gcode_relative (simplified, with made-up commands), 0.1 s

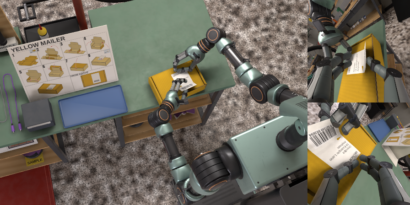R 584 63 925, -8 75 -66, 64 54 55, 1, tips 0 -8 144, 12 10 147, -12 10 147. L 488 80 940, 48 -77 -41, -69 -4 -73, 33, tips 0 26 145, 12 -25 146, -12 -24 147. Base. Camera -38 529 2583, 29 -17 -94, -41 -91 4

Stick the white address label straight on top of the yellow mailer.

T1 G91 G1 X0.0 Y0.0 Z0.0 A0.0 B0.0 C0.0 S29.6
T2 G91 G1 X-0.4 Y-0.5 Z-0.1 A0.2 B-0.2 C0.5 S30.9
T2 M100 (thumb) 0.0 -2.6 0.0
T2 M100 (index) 0.0 2.0 0.0
T2 M100 (middle) 0.0 3.1 0.0
